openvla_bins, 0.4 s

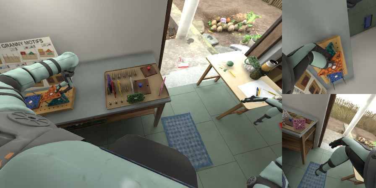R 462 74 458, -40 48 78, 0 -85 52, 81, tips 13 -10 103, 18 89 104, 3 90 105. L -477 -12 621, -74 65 -16, -20 -43 -88, 2, tips 13 -32 105, 18 -46 105, 4 -46 105. Base. Head 20 54. Camera 617, -3 -52 -85

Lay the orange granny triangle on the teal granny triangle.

128 128 128 128 128 128 255 128 128 128 128 128 128 128 128 128 128 135 139 128 128 128 0 128 128 128 128 128 128 128 128 128 128 128 128 128 128
